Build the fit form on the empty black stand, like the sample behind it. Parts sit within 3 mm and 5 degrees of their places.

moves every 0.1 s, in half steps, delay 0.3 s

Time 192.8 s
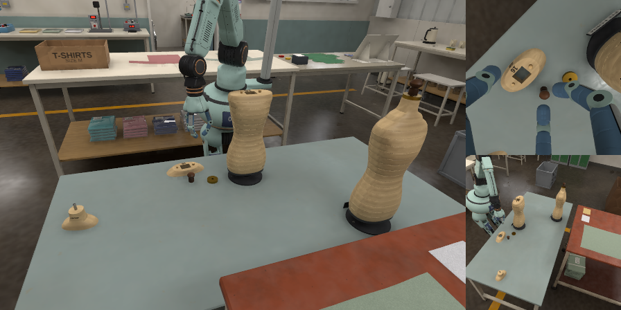C530 R465624500505600494561492421055t500436646i518511646m482511646e486487549

R479560469497516501500
R485546477499510502500
R492532486499506502500
R498520492
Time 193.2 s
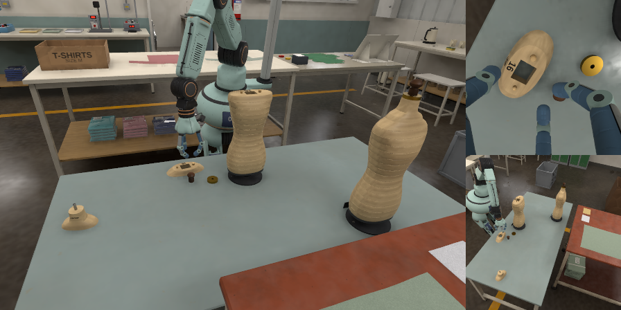C530 R458640492505600493545491411055t500436646i518511646m482511646e478501535

R499508497
R498502499500500500500
hold
hold
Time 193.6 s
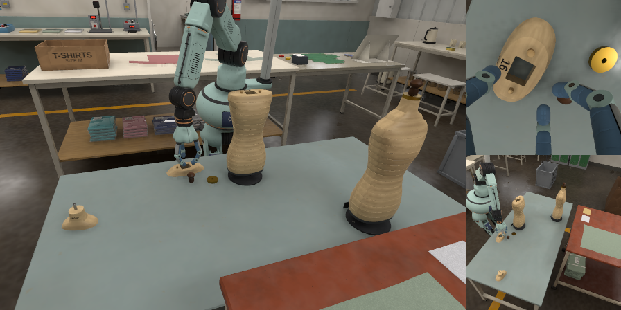C530 R457647489504600492542491410055t500436646i518511646m482511646e476508530

Rt500515500
Rt500522500
Rt500520500
Rt500516500
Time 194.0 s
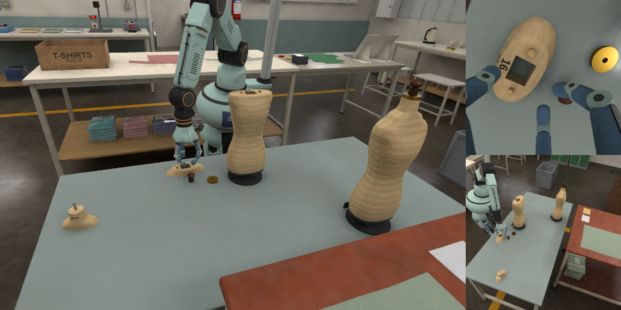C530 R456647489504600492542491410054t500437646i518511646m482511646e476508530

Rt500512500
hold
Rt500504500
hold
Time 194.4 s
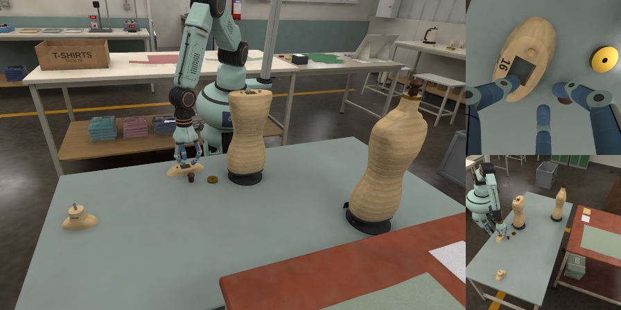C530 R456647489504600492542491410039t500460647i518511646m482511646e476508530

hold
R500518500
R500536500
R501542498
R500540500
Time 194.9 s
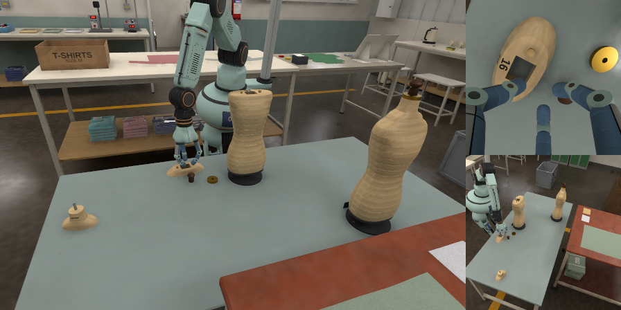C530 R456647489504600492542491410033t500468647i518511646m482511646e476508530

R500532500
R500522500
hold
hold
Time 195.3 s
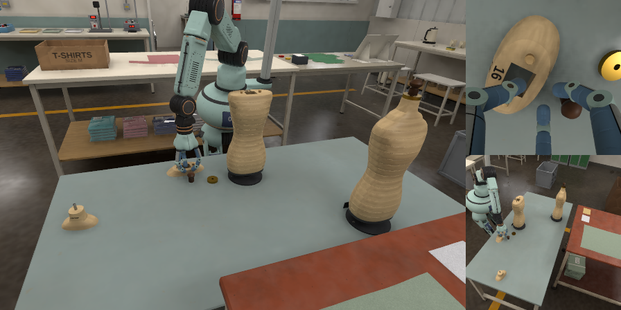C530 R456654489504600492542491410033t500468647i518511646m482511646e474514526

R500500500
hold
Rt500505500i497498501m503498501
hold
